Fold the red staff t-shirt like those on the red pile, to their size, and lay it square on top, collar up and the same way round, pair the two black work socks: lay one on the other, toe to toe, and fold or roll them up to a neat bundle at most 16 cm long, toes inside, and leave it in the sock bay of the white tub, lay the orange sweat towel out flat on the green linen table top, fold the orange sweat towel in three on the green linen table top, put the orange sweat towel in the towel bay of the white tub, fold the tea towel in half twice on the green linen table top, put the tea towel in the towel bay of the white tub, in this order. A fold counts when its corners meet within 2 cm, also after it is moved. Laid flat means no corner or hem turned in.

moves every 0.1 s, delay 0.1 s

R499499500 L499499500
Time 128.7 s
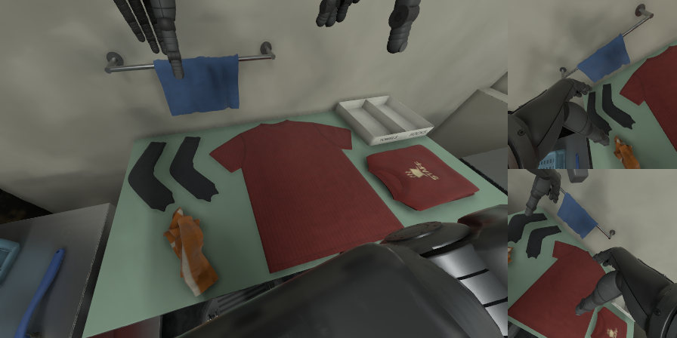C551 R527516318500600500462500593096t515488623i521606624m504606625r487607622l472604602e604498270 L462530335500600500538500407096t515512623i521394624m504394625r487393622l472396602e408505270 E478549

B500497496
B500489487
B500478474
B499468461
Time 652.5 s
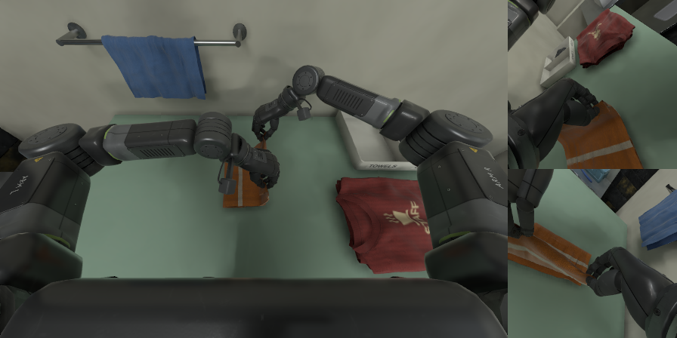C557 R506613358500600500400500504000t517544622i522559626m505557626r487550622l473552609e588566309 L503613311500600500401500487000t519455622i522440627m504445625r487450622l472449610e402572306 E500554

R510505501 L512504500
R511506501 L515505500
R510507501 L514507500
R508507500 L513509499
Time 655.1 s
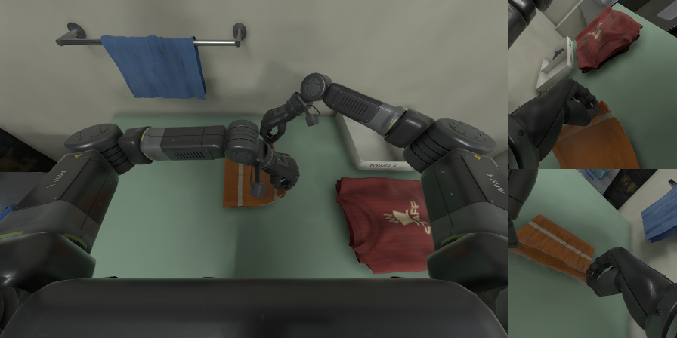C557 R512618359500600500400500504000t517544622i522559626m505557626r487550622l473552609e591569307 L516618312500600500401500487000t519455622i522440627m504445625r487450622l472449610e415576311 E500554

R481483497 L477485497
R480481497 L476484497
R479480497 L475483497
R480480497 L476482497
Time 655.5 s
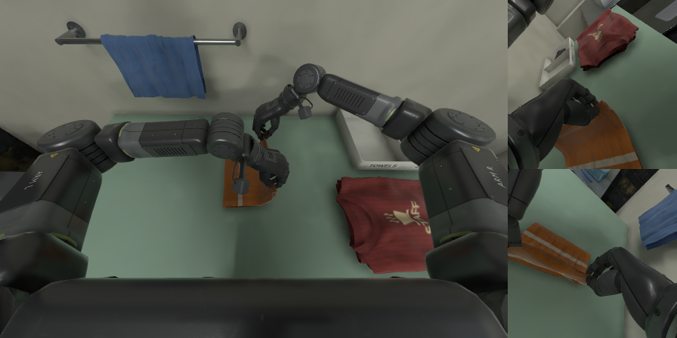C557 R505611358500600500400500504000t517544622i522559626m505557626r487550622l473552609e588565309 L508613311501600500401501487000t519455622i522440627m504445625r487450622l472449610e407572309 E500554

R480481497 L477482497
R480480498 L478481497
R480480498 L478480497
R481480497 L479479497
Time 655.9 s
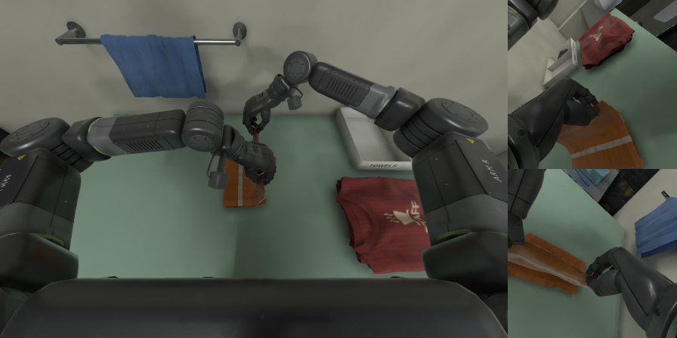C557 R497604357500600500400500504000t517544622i522559626m505557626r487550622l473552609e583562312 L499606310501600500401501487000t519455622i522440627m504445625r487450622l472449610e399568305 E500554

R481480497e486487506 L479479497
R481480498 L480478497
R481482498 L482479497
R483484498 L485480497
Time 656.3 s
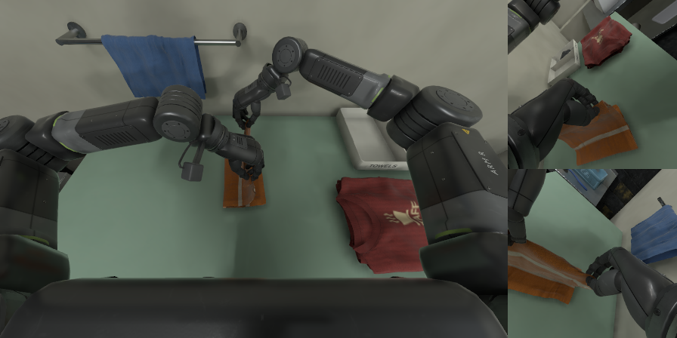C557 R491598357500600500400500504000t517544622i522559626m505557626r487550622l473552609e578558314 L492599310501600500401501487000t519455622i522440627m504445625r487450622l472449610e391564301 E500554

R488487499 L489485498
R493490499 L493489498
hold
hold
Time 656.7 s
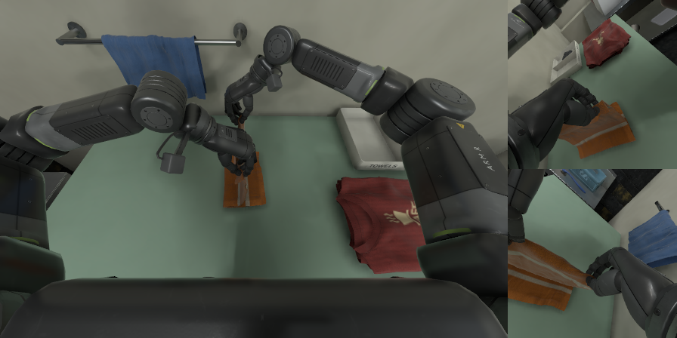C557 R486593357500600500400500504000t517544622i522559626m505557626r487550622l473552609e574555316 L487593309501600500401501487000t519455622i522440627m504445625r487450622l472449610e388561299 E500554

L501499499
hold
hold
hold
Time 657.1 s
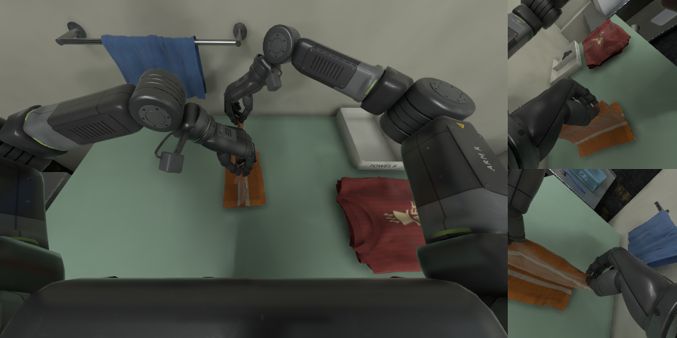C557 R486593357500600500400500504000t517544622i522559626m505557626r487550622l473552609e574555316 L487593309500600500401500487000t519455622i522440627m504445625r487450622l472449610e387560298 E500554

hold
hold
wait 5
R499498499 L500498498
R498496499 L500497498
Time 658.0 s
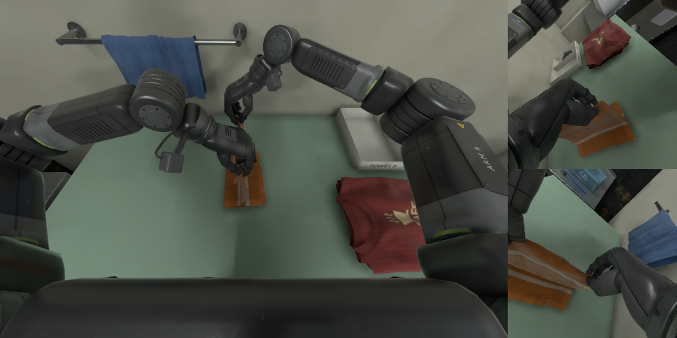C557 R486593356500600500400500504000t517544622i522559626m505557626r487550622l473552609e574555316 L487593309500600500401500487000t519455622i522440627m504445625r487450622l472449610e387560298 E500554

R496494499 L499494499
R494492499 L499492499
R493491499 L498491499
R493491499 L498492498
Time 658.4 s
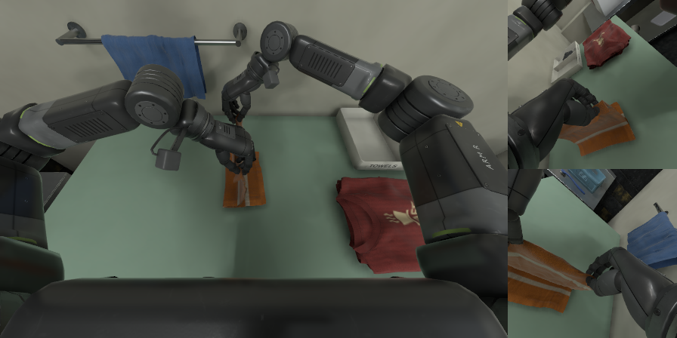C557 R484591356500600500400500504000t517544622i522559626m505557626r487550622l473552609e572554316 L487591309501600500401501487000t519455622i522440627m504445625r487450622l472449610e387559298 E500554

R493491499 L498492498
R493492499 L499492498
R494493499 L500493499
R497495500 L500495499
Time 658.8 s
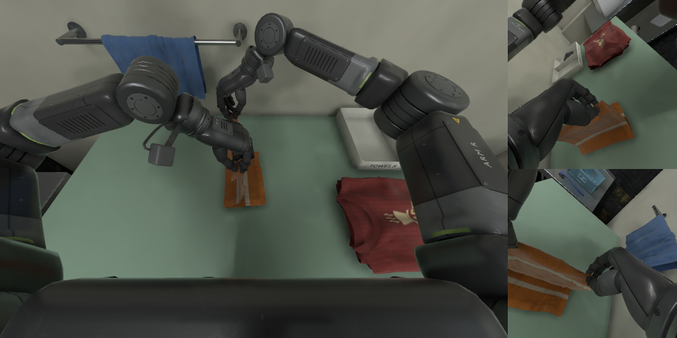C557 R481588356500600500400500504000t517544622i522559626m505557626r487550622l473552609e570552317 L486588309500600500401500487000t519455622i522440627m504445625r487450622l472449610e387558298 E500554

hold
hold
hold
hold
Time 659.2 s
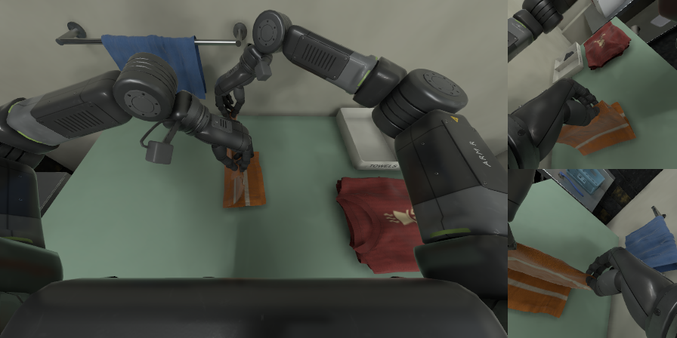C557 R480587356500600500400500504000t517544622i522559626m505557626r487550622l473552609e568552317 L485587309500600500401500487000t519455622i522440627m504445625r487450622l472449610e387558298 E500554

hold
R501499499
hold
hold
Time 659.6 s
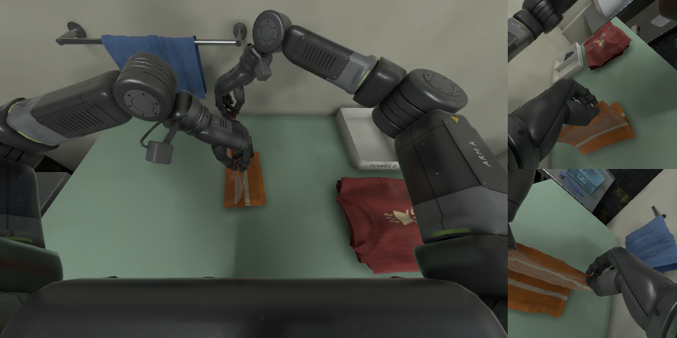C557 R480587356500600500400500504000t517544622i522559626m505557626r487550622l473552609e568552317 L485587309500600500401500487000t519455622i522440627m504445625r487450622l472449610e387558298 E500554

hold
hold
R502501499 L502501499
R504504499 L502504499
R508509499 L504510499
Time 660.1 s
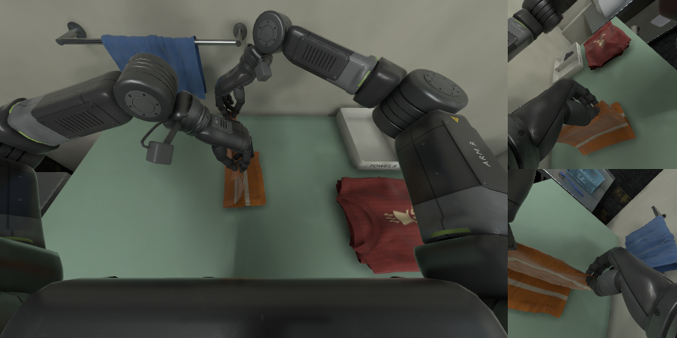C557 R480588356500600500400500504000t517544622i522559626m505557626r487550622l473552609e569552317 L486588309500600500401500487000t519455622i522440627m504445625r487450622l472449610e387558298 E500554

R511513500 L506515499e503505502
R514516500e512507497 L508519499
R515518500 L509520499
R516518500 L510520499
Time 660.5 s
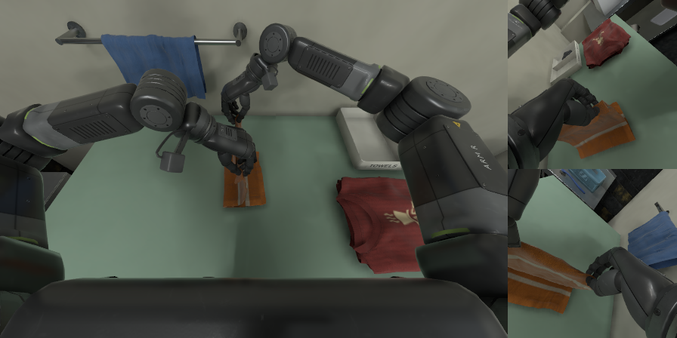C557 R484593357500600500400500504000t517544622i522559626m505557626r487550622l473552609e572555316 L488594310500600500401500487000t519455622i522440627m504445625r487450622l472449610e388560299 E500554

R516519499 L512520499
R517517500 L514519500
R517517500 L515517500
R517517501 L516516500
